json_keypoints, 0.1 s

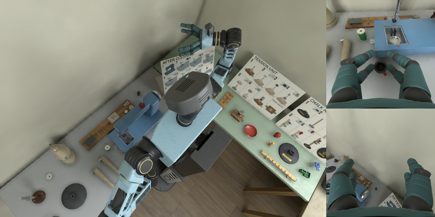R 302 -266 615, 78 56 -28, 61 -79 10, 112, tips 19 -66 131, 19 66 131, -19 66 131, -19 -66 131. L 162 211 74, 82 -7 -57, -9 -100 0, 24, tips 19 20 131, 19 -20 131, -19 -22 132, -19 22 132. Base. Camera -2 308 1290, 18 -35 -92, -73 -68 12
{"right": {"points": [208.8, -333.1, 648.1, 262.2, -213.6, 608.2, 342.0, -317.5, 620.9], "thumb": [18.6, -65.9, 131.2], "index": [18.6, 65.7, 131.2], "middle": [-18.6, 65.7, 131.2], "ring": [-18.6, -65.7, 131.2]}, "left": {"points": [64.6, 219.9, 143.4, 160.4, 189.4, 74.5, 164.3, 232.7, 74.5], "thumb": [18.6, 19.8, 131.0], "index": [18.6, -20.0, 131.0], "middle": [-18.6, -22.0, 131.6], "ring": [-18.6, 22.0, 131.7]}, "base": [0.0, 0.0, 0.000]}

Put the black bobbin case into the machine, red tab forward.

{"right": {"points": [209.3, -333.1, 648.1, 262.7, -213.6, 608.1, 342.5, -317.6, 620.8]}, "left": {"points": [106.2, 211.3, 169.3, 195.2, 162.5, 101.6, 207.4, 204.7, 101.4], "thumb": [18.6, 19.9, 131.5], "index": [18.6, -20.3, 131.1], "middle": [-18.6, -14.1, 129.6], "ring": [-18.6, 14.0, 129.7]}}
